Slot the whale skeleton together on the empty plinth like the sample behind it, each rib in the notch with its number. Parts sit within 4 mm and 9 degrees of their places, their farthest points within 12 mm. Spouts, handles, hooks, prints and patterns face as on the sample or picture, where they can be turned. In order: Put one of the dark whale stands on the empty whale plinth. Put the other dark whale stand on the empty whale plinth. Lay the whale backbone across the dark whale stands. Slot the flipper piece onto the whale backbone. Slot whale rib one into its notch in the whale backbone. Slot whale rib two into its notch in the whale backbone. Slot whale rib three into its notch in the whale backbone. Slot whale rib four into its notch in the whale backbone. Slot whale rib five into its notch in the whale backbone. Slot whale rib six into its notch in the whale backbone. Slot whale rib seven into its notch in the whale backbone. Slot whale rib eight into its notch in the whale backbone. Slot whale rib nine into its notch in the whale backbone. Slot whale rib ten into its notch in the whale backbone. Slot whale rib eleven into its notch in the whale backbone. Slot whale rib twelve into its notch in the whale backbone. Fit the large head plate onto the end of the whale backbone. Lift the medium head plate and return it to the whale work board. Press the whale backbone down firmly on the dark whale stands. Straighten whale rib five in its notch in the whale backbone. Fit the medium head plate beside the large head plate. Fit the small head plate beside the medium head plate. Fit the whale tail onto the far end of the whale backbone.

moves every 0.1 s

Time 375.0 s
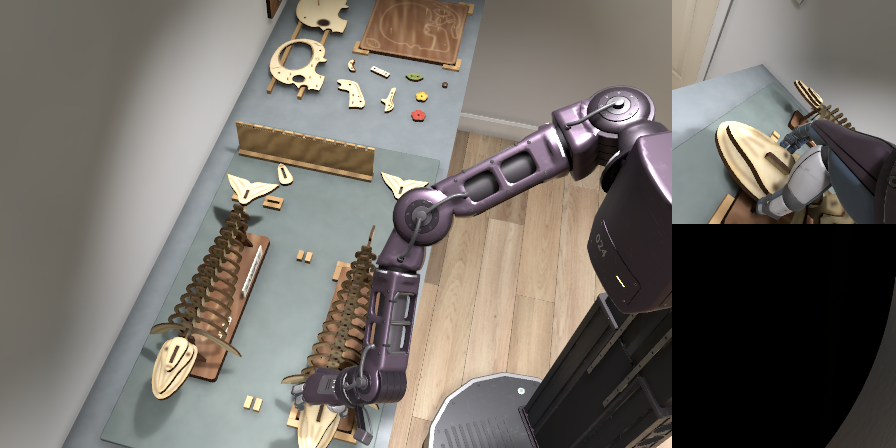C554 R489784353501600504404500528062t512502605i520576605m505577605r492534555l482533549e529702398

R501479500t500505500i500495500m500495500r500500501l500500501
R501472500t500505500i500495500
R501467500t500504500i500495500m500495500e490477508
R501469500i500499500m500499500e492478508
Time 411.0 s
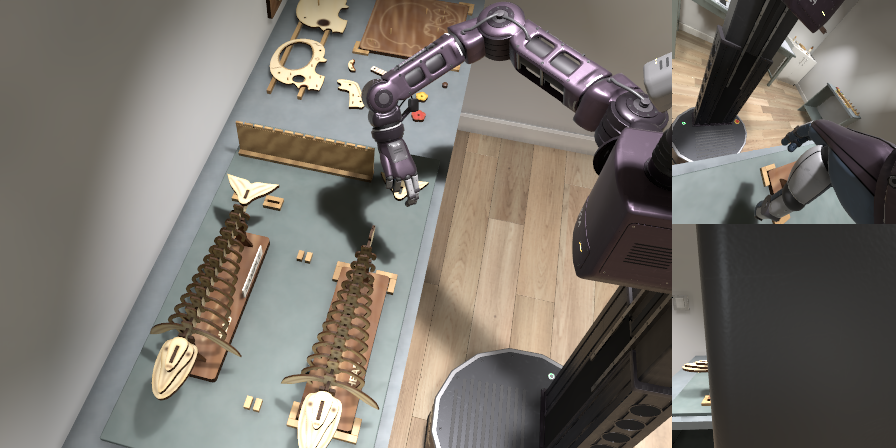C554 R530766465500600500542500409072t513497604i520582605m506581605r491534555l482533550e575700507

hold
hold
R502499503500502500500
R502499507500505500500
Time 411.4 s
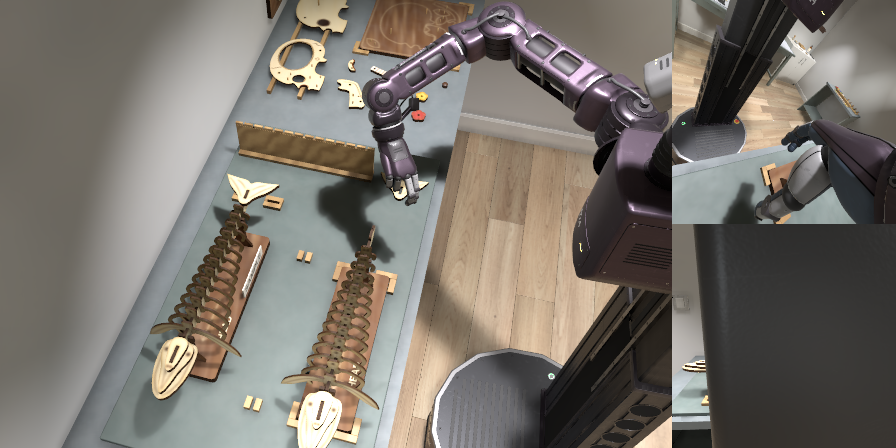C554 R530766466500600500540500408072t513497604i520582605m506581605r491534555l482533550e575700507

R503500515500509500500
R505500522500513500500
R506499528500516500500
R507499531500518500500
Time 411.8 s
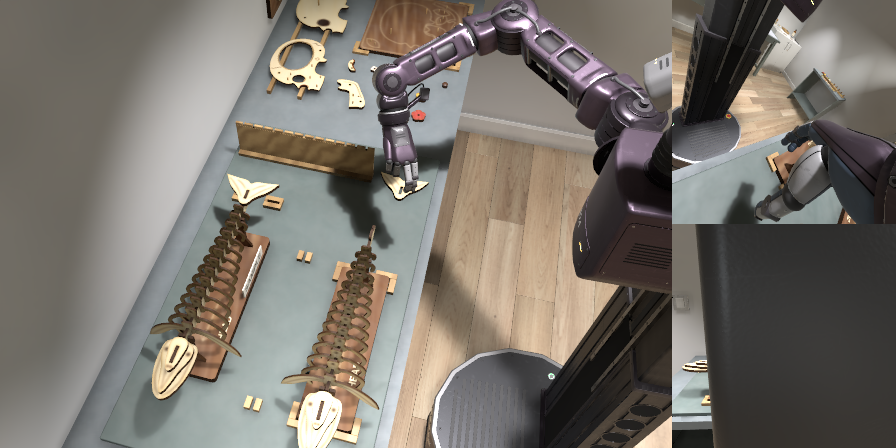C554 R532766476500600500522500402072t513497604i520582605m506581605r491534555l482533550e583701511

R507499533501519500500e525498513
R506499532501518500500e524497512
R506499532500518500500e524499510
R506501532500518500500e523501509
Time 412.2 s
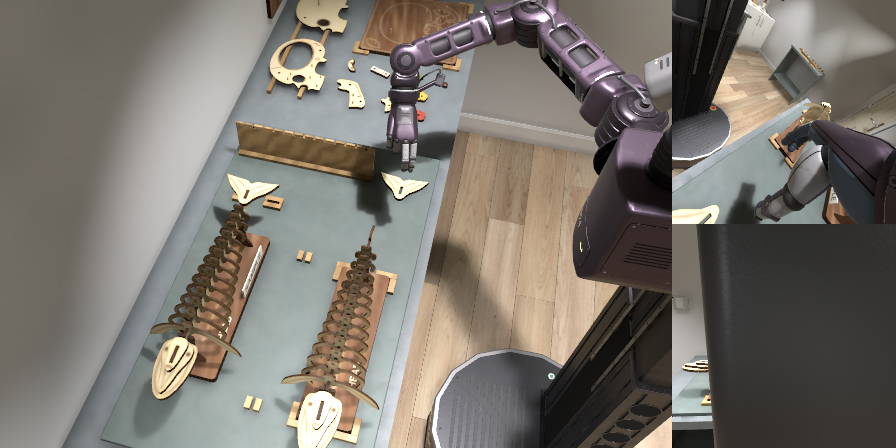C554 R534766490500600500495500400072t513497604i520582605m506581605r491534555l482533550e593700516

R506506533500519500500
R506515531501518500500
R505529522501513500500
R502542512501507501500
